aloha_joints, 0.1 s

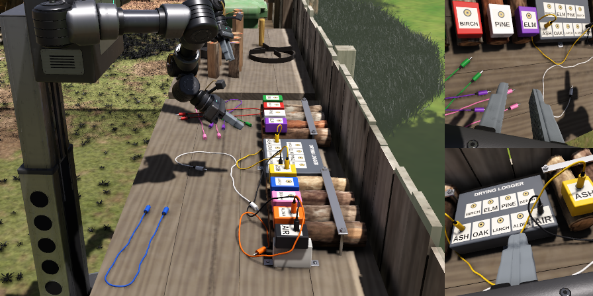R joints 91 -21 -136 101 -80 -52 46, 532 2 1032, 81 3 -59, 4 -100 0, 0. L joints 83 79 -85 116 -58 6 -68, 478 398 1147, 34 -41 -85, -32 -90 30, 27. Torso joints 920. Base. Camera 588 -1635 1701, -6 91 -42, 100 7 0
[1.449, 1.380, -1.487, 2.022, -1.005, 0.096, -1.182, 0.25, 1.582, -0.367, -2.376, 1.757, -1.396, -0.914, 0.804, 0.00, 0.920, 0.000, 0.000, 0.000]

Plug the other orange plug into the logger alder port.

[1.449, 1.379, -1.488, 2.021, -1.005, 0.095, -1.182, 0.25, 1.582, -0.369, -2.375, 1.755, -1.398, -0.909, 0.800, 0.25, 0.920, 0.000, 0.000, -0.001]
